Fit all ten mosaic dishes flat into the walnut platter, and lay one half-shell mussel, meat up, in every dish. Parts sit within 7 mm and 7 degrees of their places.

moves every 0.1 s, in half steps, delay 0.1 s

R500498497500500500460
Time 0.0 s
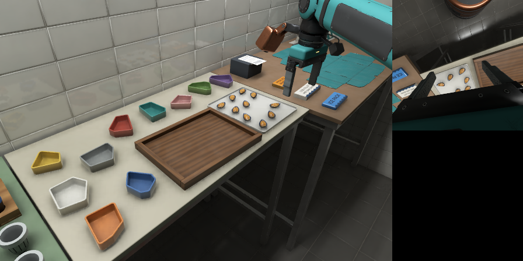C535 R575583434500600500421500439110

R491500503500500500460
R479504512500502500460
R456512532500508500460
R431522550500512500460
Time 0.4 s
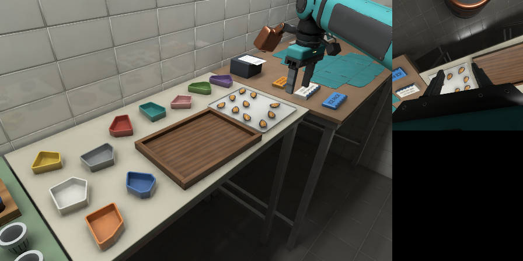C535 R573584435500600500420500439054

R410528565500518500476
R395532573500522500500
R388534577501526501500
R387536578501528501500
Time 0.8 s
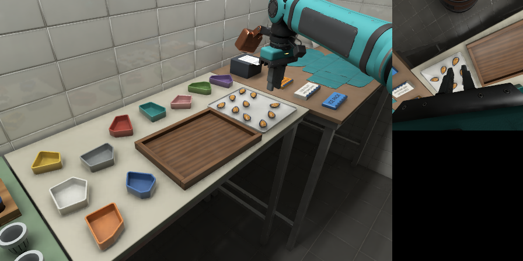C535 R559588445500600499415500447020

R387534578501530501500
R387534578500532500500
R385536580500532500500
R387536581501532501500
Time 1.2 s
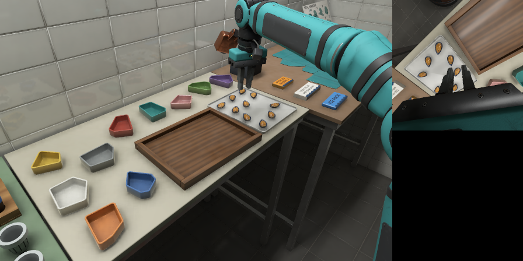C535 R537596461500600499406500466020

R388536580501532501500
R387534578501532501500
R387538578500530500500
R388542577500528500500
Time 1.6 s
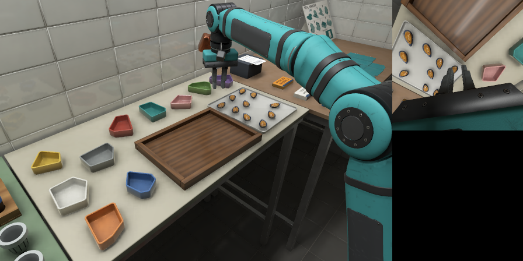C535 R516602476500600500401500485020

R397550574501526501500
R404556567501522501500
R427556551501516501500
R453552532500510500500
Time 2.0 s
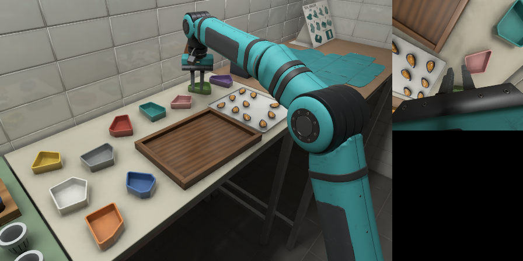C535 R498612489500600500400500501020

R479534512
R493516504
hold
hold
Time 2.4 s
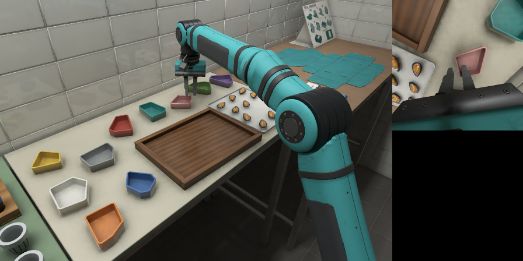C535 R494618492500600500400500504020

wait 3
R501496496
R501494496
hold
hold
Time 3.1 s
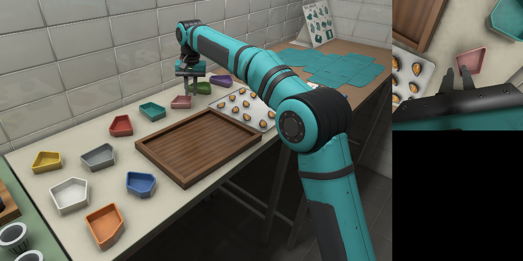C535 R494618492500600500400500504020

R500496497
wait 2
R500508497500502500500
R501520499500504500500
R501532499500506500500
R501534499
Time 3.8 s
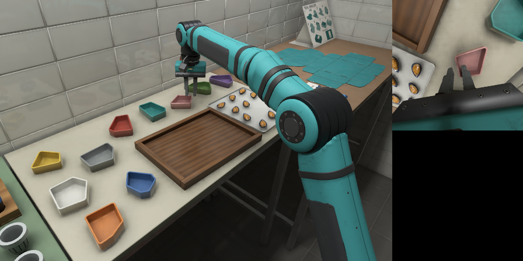C535 R494619492500600500400500505020

R500528497
R500522497
R500512497
R500506497
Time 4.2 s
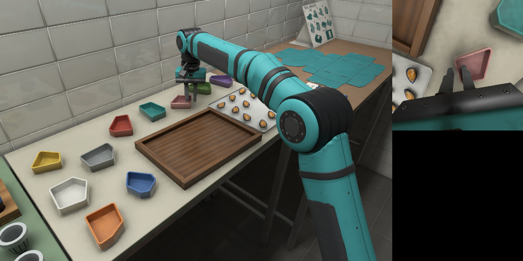C535 R494625492500600499400500507020

hold
hold
hold
R501498499500500500480
hold
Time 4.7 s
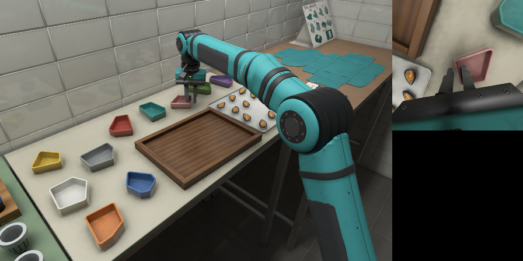C535 R494626492500600500400500506020

hold
hold
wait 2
R500486497
R500472497
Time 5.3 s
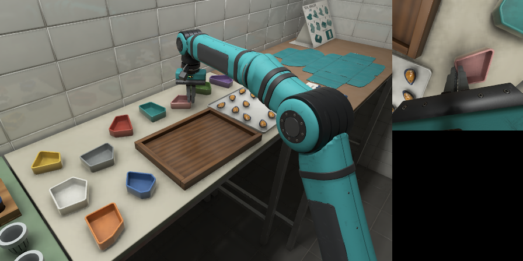C535 R494626492500600499400500506004

R500458497
R501448496501496501500
R507440487501478501500
R513436476500452500500
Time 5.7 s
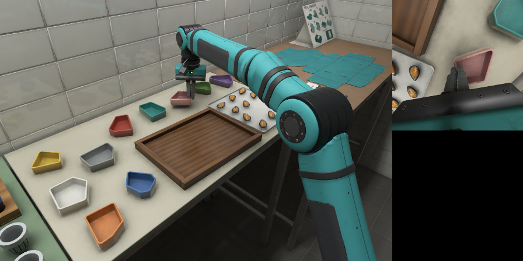C535 R494621492500600500400500506004

R525442457500426500500
R534458443500408500500
R542474434501398501500
R542484434501394501500
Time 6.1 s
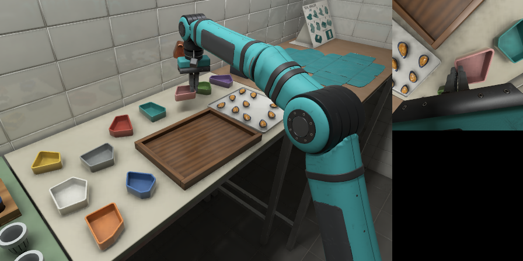C535 R497612487500600500403500475004

R539492437500392500500
R538496439500390500500
R537498440500390500500
R538496439499392501500
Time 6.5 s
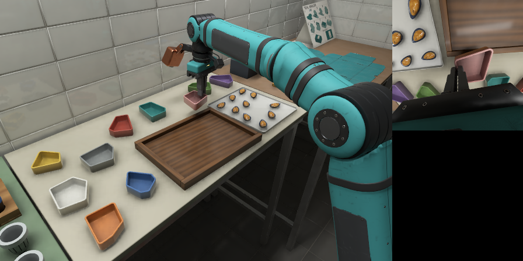C535 R504610476500600500438500421004

R538496436497392500500
R541498433499394499500
R542502432500396500500
R544506430500404500500
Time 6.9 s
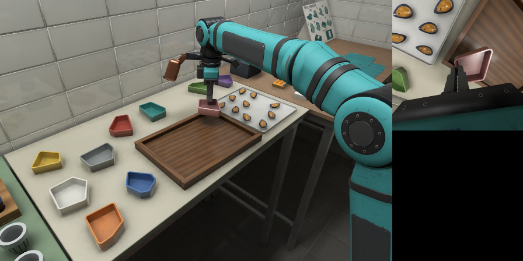C535 R512610464500600500509500400004

R536512443500426500500
R526516458499450499500
R513512476499474499500
hold
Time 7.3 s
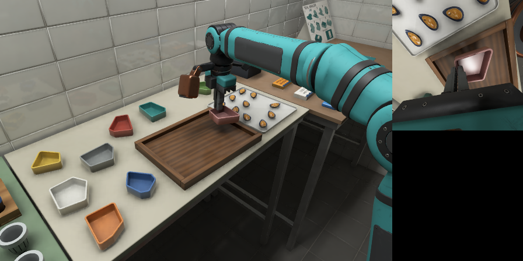C535 R519612454500600501555501416004

R501498496
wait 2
R503498500500498500500
R504502501500496500500
R504512501
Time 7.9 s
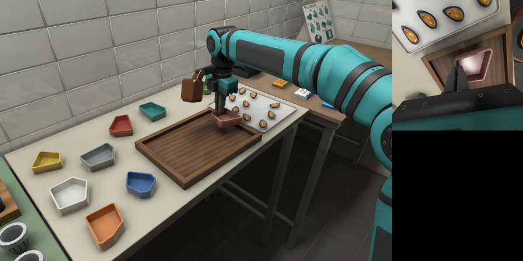C535 R519614453500600500559500419004

R503524500
R503530497
R503530497
R503524500
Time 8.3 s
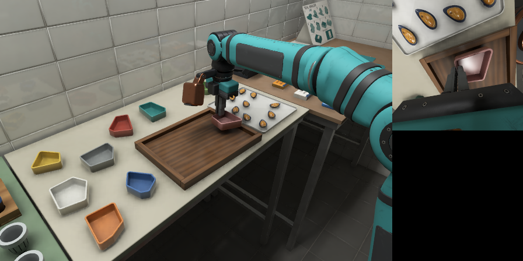C535 R520617453500600500560500420004

R503516500
R501510499
hold
hold
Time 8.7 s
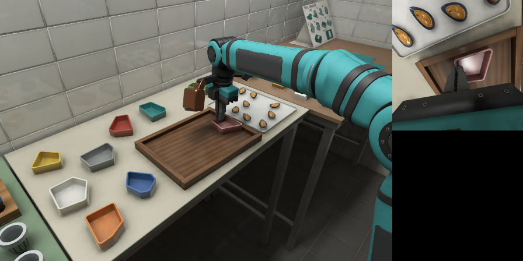C535 R520621454500600500560500420004

hold
R501498499500498500516
hold
hold
hold
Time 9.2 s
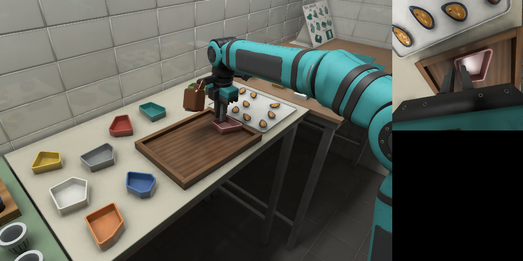C535 R520622454500600500561500421016

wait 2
R500482497
R500468500
R498454516500494500500
R496454540500486500500
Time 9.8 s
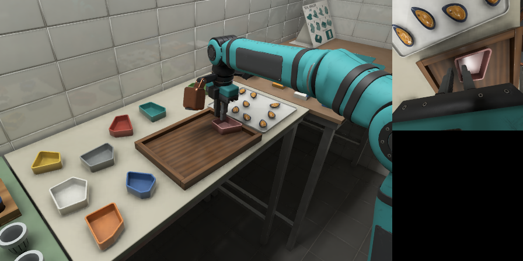C535 R520620454500600500561500421020

R493464579500472500500
R491476614500460500500
R490488637500448500500
R489496647500440500500
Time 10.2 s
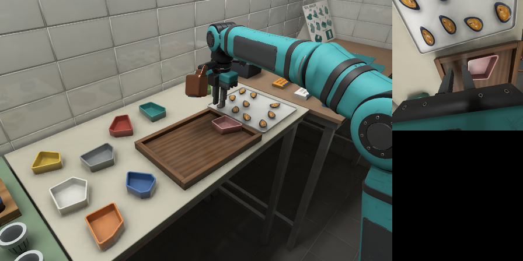C535 R519613465500600500572500430020

R489498647501434499500
R489500647503432500500
R489498647503432500500
R490500645500436500500
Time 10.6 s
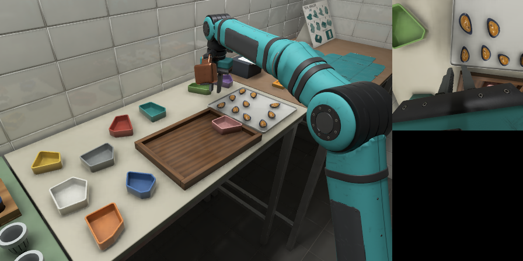C535 R517612488500600499591500458020

R489504638501444499500
R489510630501452499500
R491518600503464500500
R493524568500476500500
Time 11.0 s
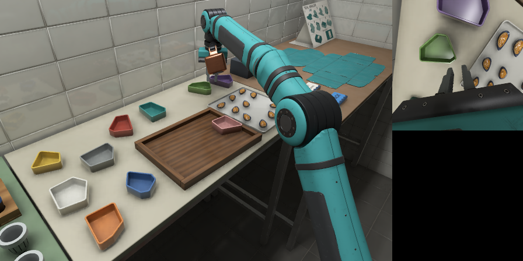C535 R515613516500600499600500497020

R497518534
R498508513
hold
R500498497503500500500
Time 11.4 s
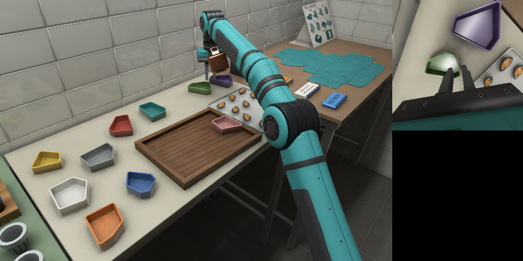C535 R514617526500600499600500508020

hold
hold
R500508497500498500500
R499522499
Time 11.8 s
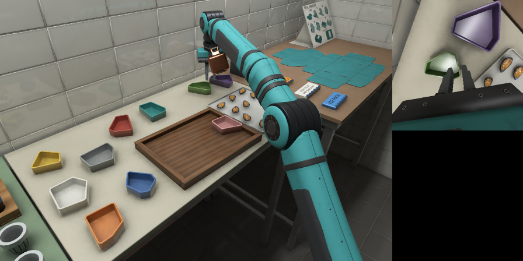C535 R514617526500600500600500508020

R499534499
R500538497
R500532497
R500524497
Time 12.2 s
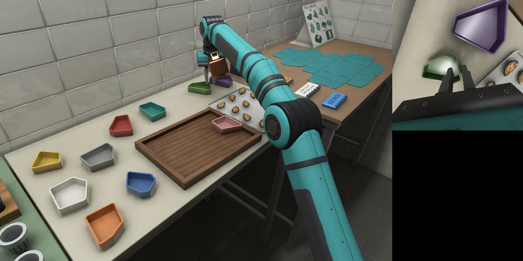C535 R514621526500600500600500509020

R500514497
R500506497
R500500497
hold
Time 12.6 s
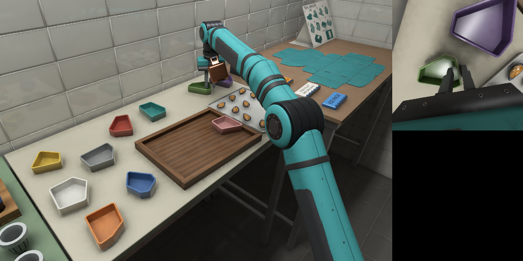C535 R514626526500600500600500509020

R500498497500498500480
hold
R500496497
hold
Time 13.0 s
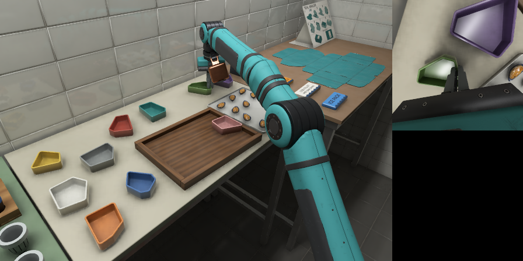C535 R514626526500600500600500509004

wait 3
R500484497
R500472497
R500458497
R499450493500502500500
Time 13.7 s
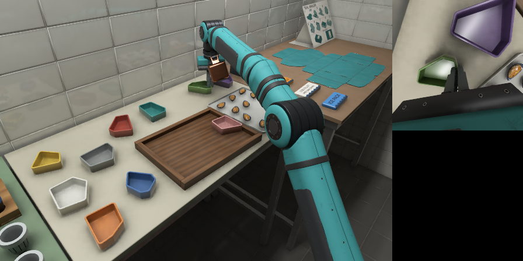C535 R514625526500600500600500510004

R498436477500508500500
R498430455500518500500
R497438419501528501500
R497460390501536501500
